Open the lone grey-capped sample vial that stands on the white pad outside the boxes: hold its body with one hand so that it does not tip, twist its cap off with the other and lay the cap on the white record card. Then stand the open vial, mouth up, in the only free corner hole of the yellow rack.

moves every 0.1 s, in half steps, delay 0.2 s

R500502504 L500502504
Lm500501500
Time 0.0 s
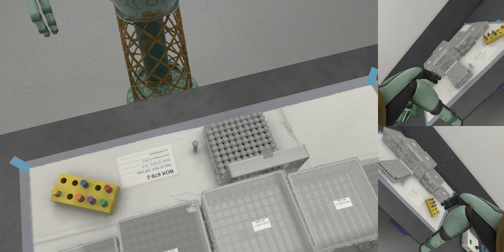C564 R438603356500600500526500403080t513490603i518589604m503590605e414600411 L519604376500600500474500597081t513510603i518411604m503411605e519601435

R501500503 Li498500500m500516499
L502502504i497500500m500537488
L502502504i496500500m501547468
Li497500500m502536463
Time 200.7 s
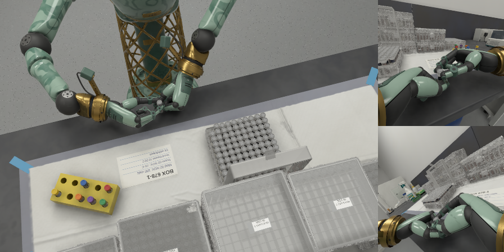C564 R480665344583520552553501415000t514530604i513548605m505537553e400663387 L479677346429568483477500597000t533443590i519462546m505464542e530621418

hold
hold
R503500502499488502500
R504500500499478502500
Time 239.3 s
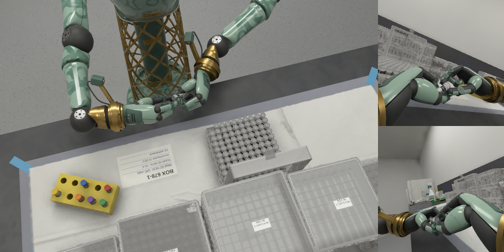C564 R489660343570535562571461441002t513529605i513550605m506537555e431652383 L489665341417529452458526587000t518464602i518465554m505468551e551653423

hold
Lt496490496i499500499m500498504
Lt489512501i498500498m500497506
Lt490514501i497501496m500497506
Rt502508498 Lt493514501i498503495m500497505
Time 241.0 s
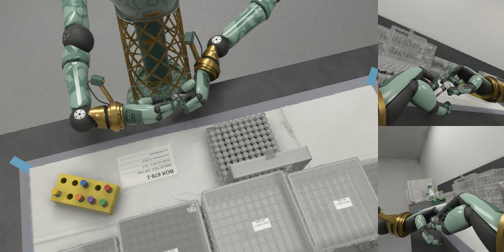C564 R489659343570535562571461441001t513529605i513550605m506537555e431652383 L489665341417529452458526587005t508481602i518461555m505466554e551653423

hold
Lt501503501i501501499
Lt500502501i501501498
Li502501498
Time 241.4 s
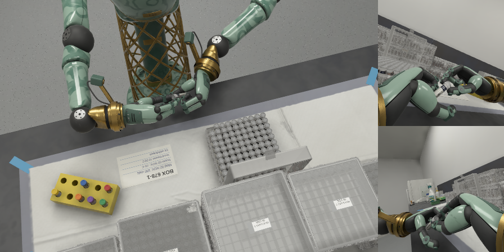C564 R489659343570535562571461441001t513529605i513550605m506537555e431652383 L489665341417529452458526587014t513492603i517465554m505466554e551653423

hold
Lt502500500i500499500
Lt503500500i498499501
Lt503500500i497498502
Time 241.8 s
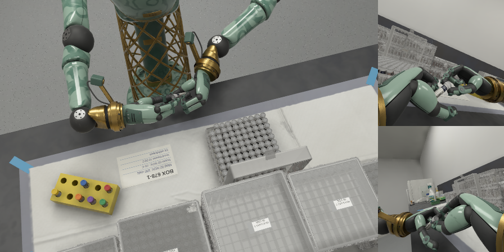C564 R489659343570535562571461441001t513529605i513550605m506537555e431652383 L489665340417529452458526587015t513494604i519465552m505466554e551653423

Lt500500499
Lt498500500i498499502
Li500501500
Li501501499
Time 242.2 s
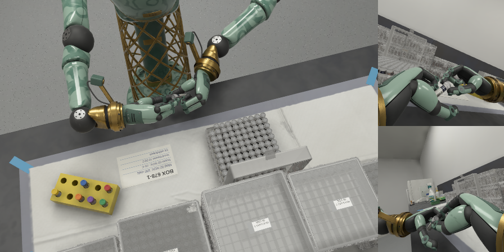C564 R489659343570535562571461441001t513529605i513550605m506537555e431652383 L489665341417529452458526587016t515493604i516463554m505466554e551653423

Lt499500500i502501499
Re488512497
R496498514e472522497
R495500516497500501500e472518497 Li501501499
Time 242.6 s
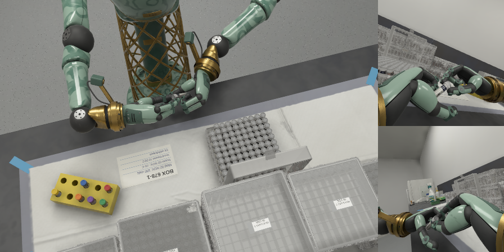C564 R489659343570535562571461441001t513529605i513550605m506537555e431652383 L489665341417529452458526587016t513494604i517464554m505466554e551653423

R496498514496500502500
R497498512497500505500 Lt500499500
R500496512495500509500 Li499500500
R500494512493500512500
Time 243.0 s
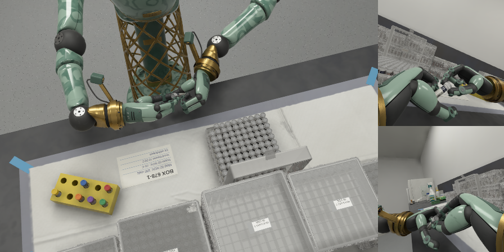C564 R489659344570537561572461442001t513529605i513550605m506537555e425655382 L489665341417529452458526587016t513494604i518465553m505466554e551653423

R500492512492500514500
R502492513491500515500
R503492514488500516500
R503490511488500516500
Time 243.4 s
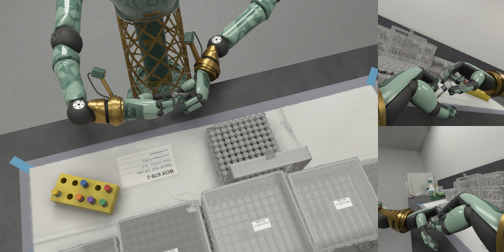C564 R489659345566547559575465444001t513529605i513550605m506537555e424653382 L489665341417529452458526587015t513493604i517465553m505466554e551653423

R504490512489498519500
R506492513488498521500
R506492513485500521500
R505492515485498521500
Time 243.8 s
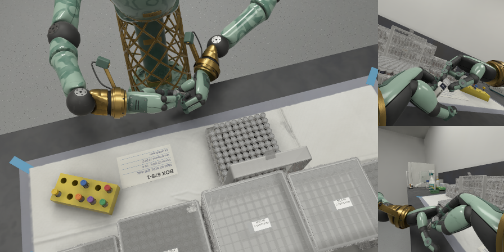C564 R490657345558560555580471448001t513529605i513550605m506537555e424648382 L489665341417529452458526587015t513493604i517465553m505466554e551653423

R505492515487498522500
R506494513487500522500
R506494513485500521500
R505496515486498520500
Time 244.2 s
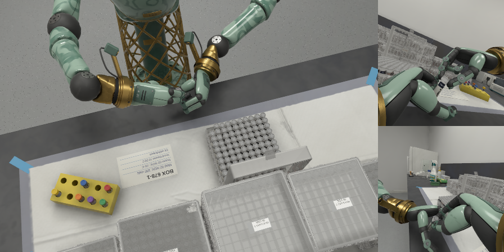C564 R491656346546575548585479451001t513529605i513550605m506537555e426642382 L489665341417529452458526587015t513493604i517465553m505466554e551653423

R505496515489498519500
R504498512490498517500
R504498512491500515500
R502498513491500511500
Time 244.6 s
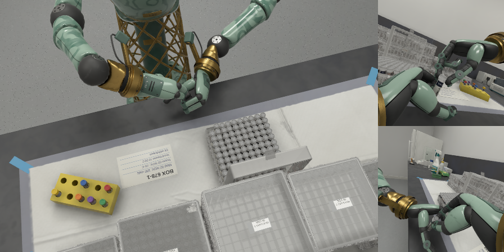C564 R493655347532586540588489454001t513529605i513550605m506537555e432636384 L489665341417529452458526587015t513493604i517465553m505466554e551653423

R500500512492500509500
R498500511496500507500
R498502508498500503500
hold
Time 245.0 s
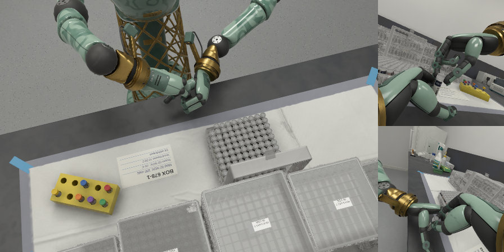C564 R494655348525590536589493455001t513529605i513550605m506537555e433634385 L489665341417529452458526587015t513493604i517465553m505466554e551653423

hold
hold
hold
hold
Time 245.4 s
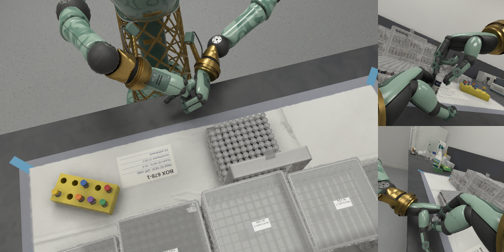C564 R494655347525590535589493455001t513529605i513550605m506537555e434634386 L489665341417529452458526587015t513493604i517465553m505466554e551653423

R492502509
hold
R495504509
hold
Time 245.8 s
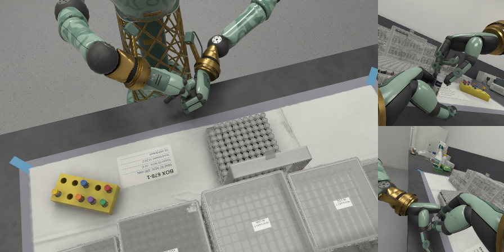C564 R493655348525590535589493455001t513529605i513550605m506537555e433634385 L489665341417529452458526587015t513493604i517465553m505466554e551653423

hold
R496502507
R497502505
hold
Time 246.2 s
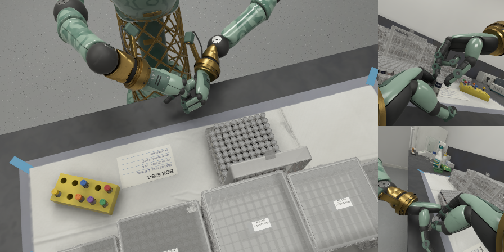C564 R493655348525590535589493455001t513529605i513550605m506537555e433634385 L489665341417529452458526587015t513493604i517465553m505466554e551653423

R499504506
hold
R497502510
hold
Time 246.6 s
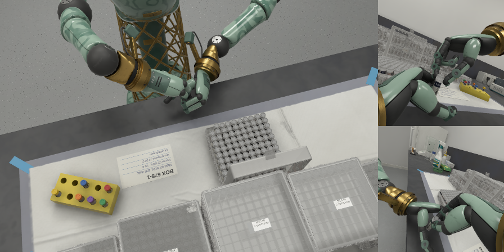C564 R494655347525590535589493455001t513529605i513550605m506537555e435634386 L489665341417529452458526587015t513493604i517465553m505466554e551653423

R495502509500500500500
R495502509
hold
R497502510500500500500
